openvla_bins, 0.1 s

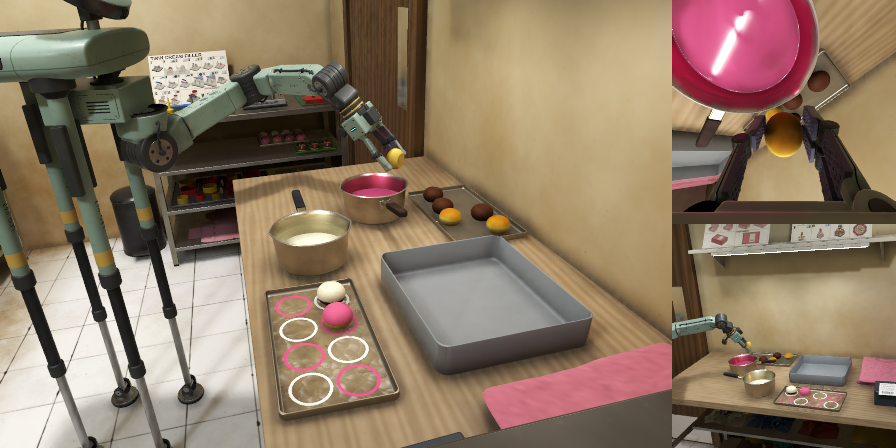R 140 -168 1264, 63 75 22, 52 -61 60, 47. Base. Camera 556, -5 -90 -43

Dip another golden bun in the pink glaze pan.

122 133 130 112 107 118 97 128 128 128
